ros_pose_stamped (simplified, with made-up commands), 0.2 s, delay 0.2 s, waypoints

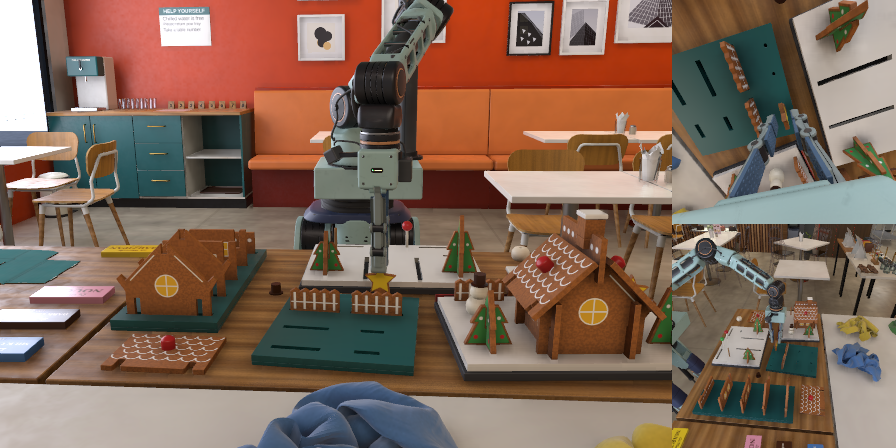R 617 50 91, -1 1 -100, -99 11 1, 25. Base. Camera 1571 31 382, -97 -5 -24, -5 100 -1
pose: {position: {x: 0.6174, y: 0.0504, z: 0.0913}, orientation: {x: 0.666, y: -0.745, z: -0.005, w: 0.000}}
gripper: {position: 0.0254}
base: {forward: 0.0000, left: 0.0000, turn_left: 0.000}

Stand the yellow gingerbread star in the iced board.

pose: {position: {x: 0.6178, y: 0.0505, z: 0.0653}, orientation: {x: 0.670, y: -0.742, z: -0.003, w: -0.003}}
base: {forward: -0.0001, left: 0.0000, turn_left: 0.000}
